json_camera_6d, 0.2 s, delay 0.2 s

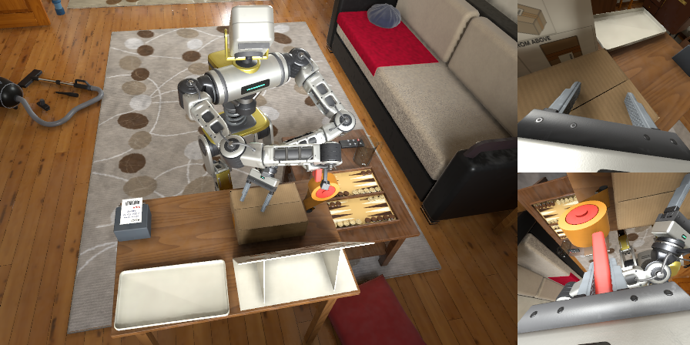R 203 -24 1234, -2 15 99, -98 20 -5, 22. L -22 117 1338, -41 91 8, -86 -41 30, 80. Base. Camera 1215, 4 -65 -76
{"right": {"position": [0.203, -0.024, 1.234], "rotation": [0.206, 0.968, -0.142, -0.978, 0.201, -0.051], "gripper": 0.022}, "left": {"position": [-0.022, 0.117, 1.338], "rotation": [-0.304, -0.055, -0.951, -0.862, -0.409, 0.299], "gripper": 0.080}, "base": [0.000, 0.000, 0.000]}

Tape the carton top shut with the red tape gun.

{"right": {"position": [0.176, -0.022, 1.226], "rotation": [0.207, 0.970, -0.126, -0.978, 0.201, -0.059], "gripper": 0.011}, "left": {"position": [-0.021, 0.122, 1.345], "rotation": [-0.310, -0.032, -0.950, -0.865, -0.405, 0.296], "gripper": 0.080}, "base": [0.000, 0.000, 0.000]}
